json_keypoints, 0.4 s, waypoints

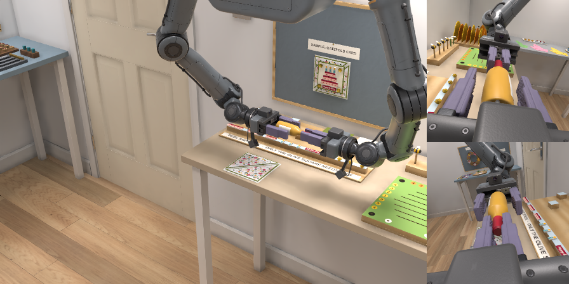R 154 -30 160, 0 100 0, 100 0 0, 15. L 155 28 160, 0 -100 0, -100 0 0, 60. Base. Camera -1146 -764 963, 67 57 -48, 63 -77 -4
{"right": {"points": [153.8, -149.8, 160.3, 136.7, -29.8, 160.5, 171.4, -29.9, 160.5]}, "left": {"points": [154.8, 148.4, 159.9, 114.6, 28.5, 160.0, 194.6, 28.4, 159.9]}, "base": [0.0, 0.0, 0.000]}

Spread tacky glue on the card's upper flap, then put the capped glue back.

{"right": {"points": [153.7, -149.6, 160.3, 143.9, -29.6, 160.7, 163.9, -29.7, 160.7]}, "left": {"points": [154.3, 148.9, 160.3, 131.8, 28.9, 160.1, 176.6, 28.9, 160.1]}, "base": [-0.1, 0.1, 0.000]}
